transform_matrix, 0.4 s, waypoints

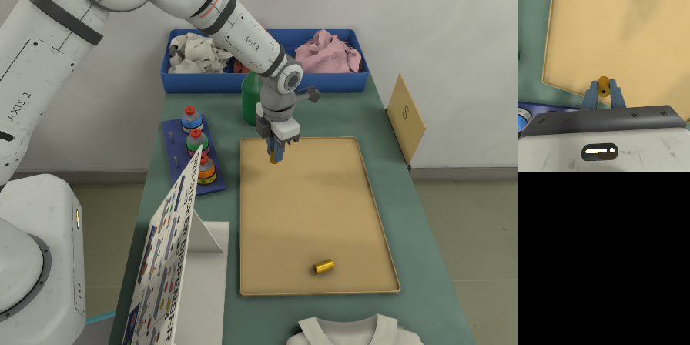R 613 180 83, 0 0 -100, 19 -98 0, 19. Base. Camera 365 -398 720, 22 62 -75, 95 -32 1
matrix: 0.982 0.187 0.001 0.613 0.187 -0.982 0.000 0.180 0.001 0.000 -1.000 0.083; gripper: 0.019
base: 0.000 0.000 0.000

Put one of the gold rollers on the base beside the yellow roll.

matrix: 0.984 0.179 0.001 0.481 0.179 -0.984 0.002 0.259 0.001 -0.002 -1.000 0.103; gripper: 0.015
